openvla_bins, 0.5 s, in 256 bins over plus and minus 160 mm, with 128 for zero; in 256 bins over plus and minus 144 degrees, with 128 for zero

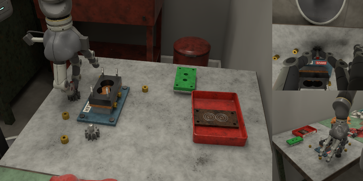R -176 -13 800, 3 80 60, 22 -59 77, 7, tips 0 -17 175, 30 113 167, 0 13 178, -30 114 166. Base. Camera 512, -3 -80 -60

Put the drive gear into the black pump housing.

128 121 123 128 128 128 0 128 128 128 128 119 133 128 128 128 128 119 134 128 128 128
